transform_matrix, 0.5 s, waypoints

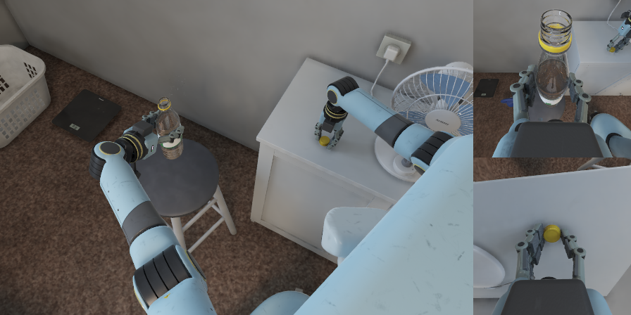R 387 -486 812, -2 0 -100, 96 27 -1, 32. L 633 -85 1019, 27 -84 -47, -96 -29 -3, 55. Camera 109 187 1799, 37 -36 -86, -68 -73 2
right matrix: -0.269 0.963 -0.015 0.387 0.963 0.269 0.000 -0.486 0.005 -0.015 -1.000 0.812; gripper: 0.032
left matrix: 0.111 -0.955 0.274 0.633 -0.461 -0.294 -0.837 -0.085 0.880 -0.034 -0.473 1.019; gripper: 0.055

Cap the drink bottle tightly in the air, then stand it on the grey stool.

right matrix: -0.269 0.963 -0.014 0.402 0.963 0.269 0.000 -0.465 0.004 -0.013 -1.000 0.849; gripper: 0.021
left matrix: 0.119 -0.955 0.270 0.633 -0.457 -0.294 -0.839 -0.085 0.881 -0.023 -0.472 1.020; gripper: 0.052
